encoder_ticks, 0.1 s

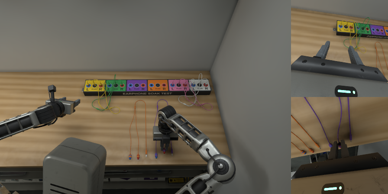R joints 125 52 -125 101 -59 95 38, 377 -278 35, -33 -2 -94, 5 -100 0, 11. L joints 135 45 -121 112 -104 56 67, 542 171 159, 74 -9 -66, -12 -99 0, 60. Torso joints 240. Base. Camera 15 -197 977, 57 2 -82, 4 -100 1
3468,2640,621,3200,1375,3130,2475,11,3581,2558,676,3323,860,2684,2805,60,240,0,0,2048

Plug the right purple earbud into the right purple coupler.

3495,2615,650,3165,1348,3086,2482,0,3581,2558,675,3323,859,2684,2805,60,241,0,0,2048
